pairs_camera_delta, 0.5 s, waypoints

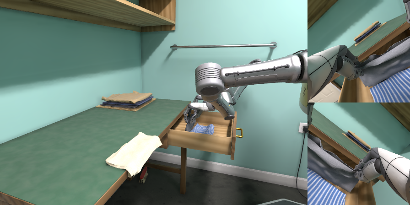R 282 51 1368, -40 84 37, -85 -49 19, 0, tips 17 40 134, 25 52 135, 7 53 136, -11 52 131. L 202 101 1173, -39 83 40, 83 50 -25, 0, tips 17 -39 135, 26 -54 136, 7 -55 137, -11 -52 132. Base. Camera 1171, -1 -97 -25

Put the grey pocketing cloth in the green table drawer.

R: position x=+46 y=+52 z=-6 rotation rx=-2.5 ry=+1.9 rz=-7.2 thumb thumb_x=+6 thumb_y=+44 thumb_z=-25 index index_x=-8 index_y=-24 index_z=-13 middle middle_x=-3 middle_y=-15 middle_z=-9 ring ring_x=+0 ring_y=+1 ring_z=+0 | L: position x=+46 y=+52 z=-6 rotation rx=-2.9 ry=+1.7 rz=-6.8 thumb thumb_x=+7 thumb_y=-46 thumb_z=-26 index index_x=-9 index_y=+27 index_z=-15 middle middle_x=-2 middle_y=+16 middle_z=-9 ring ring_x=+0 ring_y=+2 ring_z=+0 | base forward=+0 left=+0 turn_left=+0.0
